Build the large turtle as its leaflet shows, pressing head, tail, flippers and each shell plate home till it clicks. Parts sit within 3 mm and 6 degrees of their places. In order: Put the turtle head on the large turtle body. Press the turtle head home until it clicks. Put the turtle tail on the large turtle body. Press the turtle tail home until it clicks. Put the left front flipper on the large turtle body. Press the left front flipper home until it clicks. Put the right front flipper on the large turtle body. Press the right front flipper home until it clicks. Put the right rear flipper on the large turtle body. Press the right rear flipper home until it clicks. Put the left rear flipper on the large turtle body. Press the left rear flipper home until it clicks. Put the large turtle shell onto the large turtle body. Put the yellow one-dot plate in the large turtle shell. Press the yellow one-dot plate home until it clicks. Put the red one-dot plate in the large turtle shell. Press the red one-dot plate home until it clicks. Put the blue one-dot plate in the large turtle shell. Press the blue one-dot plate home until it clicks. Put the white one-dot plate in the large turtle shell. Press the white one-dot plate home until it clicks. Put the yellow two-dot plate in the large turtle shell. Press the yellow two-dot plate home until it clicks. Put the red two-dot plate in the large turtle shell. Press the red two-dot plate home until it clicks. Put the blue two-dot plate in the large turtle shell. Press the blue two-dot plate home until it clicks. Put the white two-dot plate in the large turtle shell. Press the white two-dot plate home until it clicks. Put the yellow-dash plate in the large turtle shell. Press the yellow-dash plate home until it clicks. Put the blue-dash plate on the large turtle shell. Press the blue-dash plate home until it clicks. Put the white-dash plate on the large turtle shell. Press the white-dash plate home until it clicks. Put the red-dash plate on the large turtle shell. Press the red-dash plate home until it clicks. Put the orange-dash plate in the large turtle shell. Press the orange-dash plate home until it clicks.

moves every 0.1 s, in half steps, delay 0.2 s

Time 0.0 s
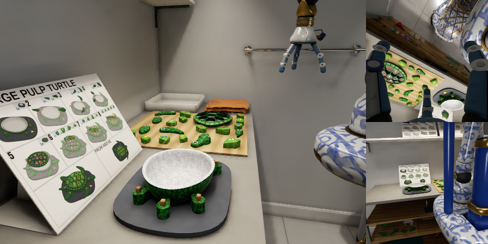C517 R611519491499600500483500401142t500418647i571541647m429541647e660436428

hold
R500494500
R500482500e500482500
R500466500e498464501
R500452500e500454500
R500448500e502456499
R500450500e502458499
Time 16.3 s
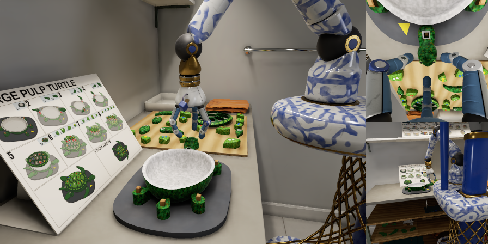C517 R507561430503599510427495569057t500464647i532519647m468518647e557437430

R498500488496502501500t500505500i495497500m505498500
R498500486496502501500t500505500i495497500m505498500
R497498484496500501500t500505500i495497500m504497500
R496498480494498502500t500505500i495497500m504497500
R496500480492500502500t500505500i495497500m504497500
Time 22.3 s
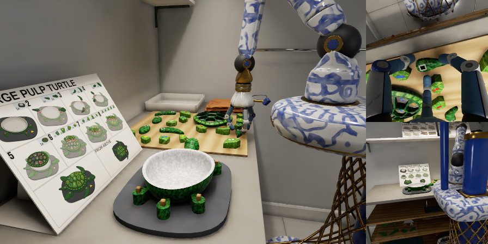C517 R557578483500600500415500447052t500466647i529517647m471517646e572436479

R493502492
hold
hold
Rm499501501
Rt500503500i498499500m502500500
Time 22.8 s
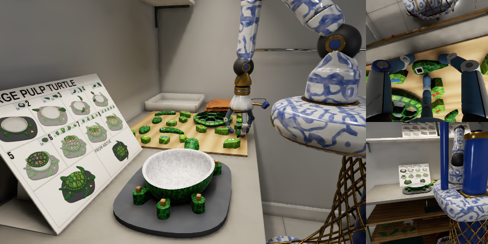C517 R556579482500600500415500447051t500466647i529516646m471516646e570436477

R500500500t500508500i493496500m507497500
Rt500512500i490495500m510495500
Rt500511500i490495500m510494500
Rt500503499i497498499m503498499
Rt500504497i495497497m506496497
R500498500
R500476500t500506498i493497498m508494497
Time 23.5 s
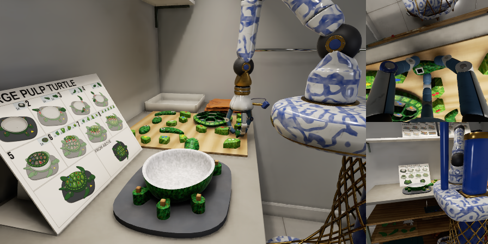C517 R556579482500600500415500447035t500475647i522512647m477514647e570436476

R500450500i495499499
R499430498
R496424493
R486434477
R476448457
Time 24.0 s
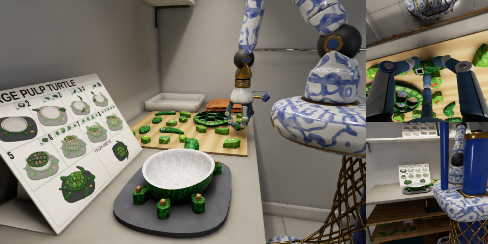C517 R556568482500600501415500447032t500476646i520511645m477514646e583427474

R462466435
R451484419e479494469
R442496405i495500499m507493497
R440500398
R438502392
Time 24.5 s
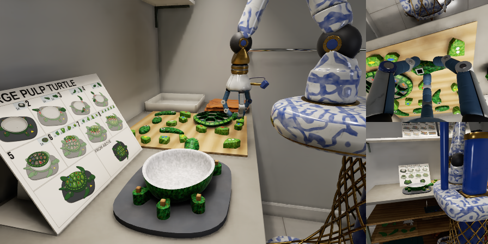C517 R547558466500600501415501447032t500476646i520511645m477514646e583423464

R438502394
R439502396
R439502396
R438502394
R438502394
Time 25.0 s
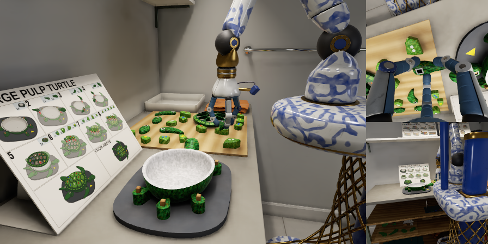C517 R531559438501600501415501447032t500476646i519511646m477513646e570427452

R436502394i497500499m509494497
R437502396
R439502396501498502500
R438502394
R438502392e456548449
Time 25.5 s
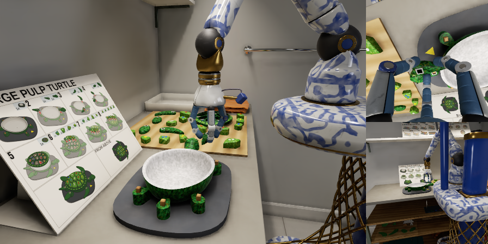C517 R515559410501600500415501447032t500476646i519511646m477513647e557436439

R437502396
R437500396
R438502394
R438502392
R439502396
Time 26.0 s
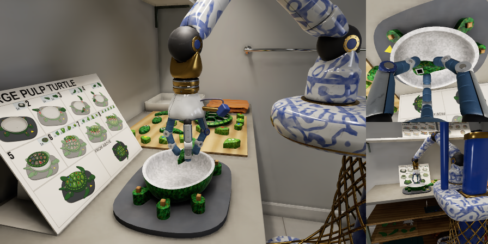C517 R501559385501600501415501447032t500477646i519511646m477513647e549447427

R441504401
R446510412
R461520439i497501499
R479528467
R490520489
